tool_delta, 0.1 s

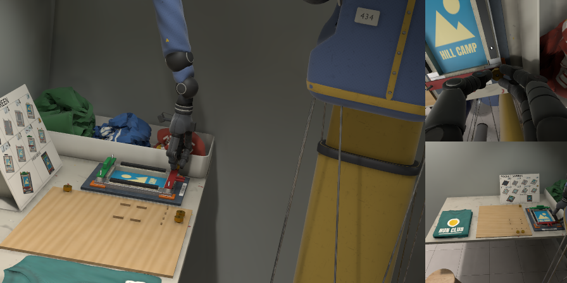R -16 730 2174, 0 100 0, 36 0 93, 12, tips 0 -18 176, 15 16 178, -15 15 178. Camera 803, 4 28 96, 99 -15 0

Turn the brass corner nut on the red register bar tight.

R501500499500500551488t500526488i500479491m500481491
